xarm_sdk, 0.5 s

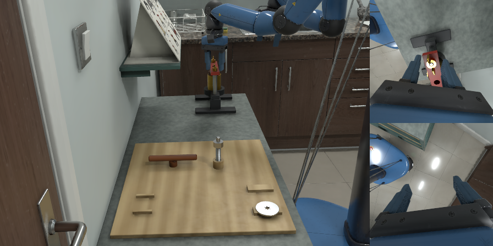R 307 -412 1031, 15 1 -99, 72 -69 11, 94. L 516 -83 995, 0 0 -100, 97 -24 0, 46. Base. Camera 335 1395 1408, 19 -89 -40, -98 -19 -4
right.set_servo_cartesian([306.6, -411.7, 1031.0, 173.9, -6.5, 46.9])
right.set_gripper_position(850)
left.set_servo_cartesian([515.7, -83.0, 995.0, -179.8, 0.0, 76.4])
left.set_gripper_position(417)
base.move(0.0, 0.0, 0.0)

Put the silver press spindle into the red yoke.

right.set_servo_cartesian([306.7, -411.5, 1031.0, 173.9, -6.5, 46.9])
left.set_servo_cartesian([515.0, -82.2, 1018.6, -179.8, 0.0, 77.2])
base.move(0.1, -0.1, 0.0)
